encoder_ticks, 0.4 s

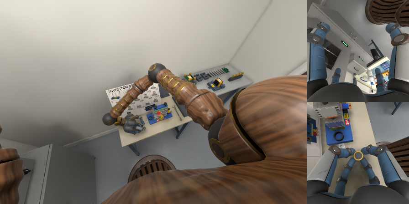R joints 2 77 -123 97 88 -98 -24, 432 -57 42, -14 -66 -74, -59 65 -47, 29, tips 0 -24 179, 27 0 178, 0 24 179, -23 0 179. L joints 7 110 59 143 -126 -91 -66, 128 528 513, 0 0 -100, 0 -100 0, 195, tips 0 110 179, 110 0 179, 0 -110 179, -110 0 179. Torso joints 477. Base. Head -22 55. Camera 104 -24 850, 53 -22 -82, -38 -93 0
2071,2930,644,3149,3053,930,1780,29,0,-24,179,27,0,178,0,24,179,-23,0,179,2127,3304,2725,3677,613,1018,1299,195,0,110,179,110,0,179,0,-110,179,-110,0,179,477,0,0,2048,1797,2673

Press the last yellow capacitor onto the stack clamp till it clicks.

2098,2956,654,3198,3047,925,1776,12,0,-16,175,15,0,174,-1,10,173,-13,0,173,2127,3304,2724,3677,612,1018,1299,195,0,110,179,110,0,179,0,-110,179,-110,0,179,477,0,0,2048,1798,2673
